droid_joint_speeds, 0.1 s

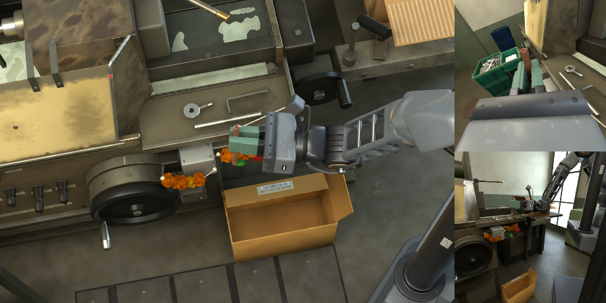R joints -94 37 118 151 72 17, -50 552 975, -51 86 7, 85 52 -11, 9. Torso joints 458. Camera -461 198 2188, 29 27 -92, 57 -82 -6

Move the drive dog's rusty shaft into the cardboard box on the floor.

[-0.02, 0.32, 0.37, 0.10, 0.48, -0.25, 1.00, 0.000]
